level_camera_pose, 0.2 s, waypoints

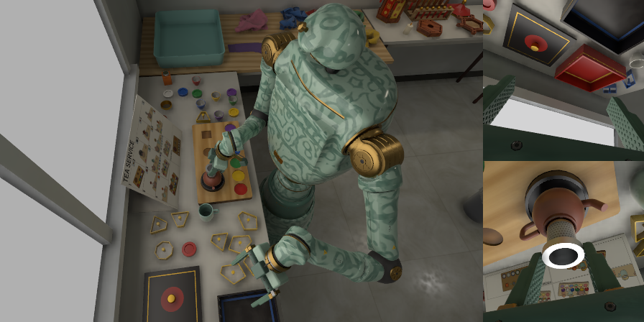R -80 951 553, -40 92 2, -5 0 -100, 47. L 48 825 110, -57 77 -30, 47 0 -88, 110. Base. Camera 1095, 4 85 53, 100 -4 0
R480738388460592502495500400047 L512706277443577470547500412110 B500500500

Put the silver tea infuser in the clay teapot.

R480746388460591503495500400038 L512706278444577470547500412110
